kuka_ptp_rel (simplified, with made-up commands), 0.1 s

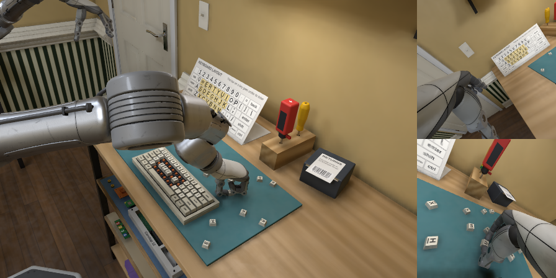R joints 101 66 -124 96 -122 44 -84, 668 -366 12, 5 -2 -100, 91 -41 5, 4, tips 17 36 122, 19 65 123, 7 47 80, -11 44 71. L joints 55 74 -19 130 75 -100 59, 567 322 294, 0 0 -100, -100 0 0, 104, tips 9 10 133, 25 -112 135, 7 -113 135, -11 -113 131. Torso joints 713. Base. Camera 195 -836 675, 51 63 -58, 80 -60 5

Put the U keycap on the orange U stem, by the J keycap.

R: PTP_REL {A1 0.77, A2 0.40, A3 0.01, A4 0.32, A5 0.80, A6 0.51, A7 -0.58}
R: GRIP(1.9)
L: PTP_REL {A1 -0.03, A2 0.04, A3 0.05, A4 0.05, A5 0.03, A6 0.01, A7 0.02}
